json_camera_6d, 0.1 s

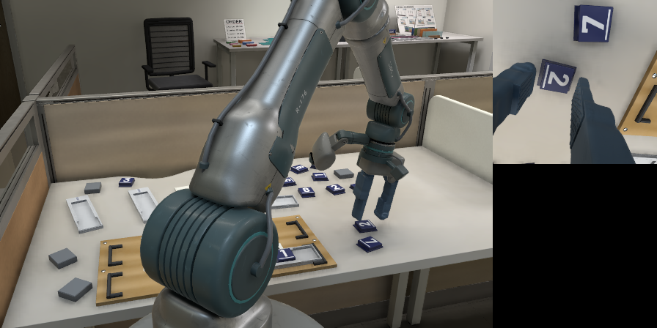R 257 112 1020, -17 93 33, -96 -8 -27, 44. Base. Camera 532, 0 -93 -38
{"arm": {"position": [0.257, 0.112, 1.020], "rotation": [0.223, 0.365, -0.904, -0.960, -0.080, -0.269], "gripper": 0.044}, "base": [0.000, 0.000, 0.000]}

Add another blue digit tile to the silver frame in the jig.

{"arm": {"position": [0.256, 0.117, 1.022], "rotation": [0.221, 0.366, -0.904, -0.960, -0.080, -0.267], "gripper": 0.044}, "base": [0.000, 0.000, 0.000]}
